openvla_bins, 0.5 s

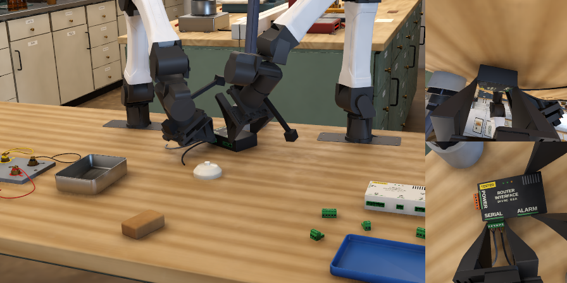R -11 -13 1479, 34 74 58, 68 23 -70, 30. L 73 -14 1453, -41 56 72, -76 24 -61, 70. Camera 479, -4 -95 -32

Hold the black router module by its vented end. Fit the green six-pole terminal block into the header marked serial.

133 126 134 125 135 132 66 132 127 131 129 133 129 202
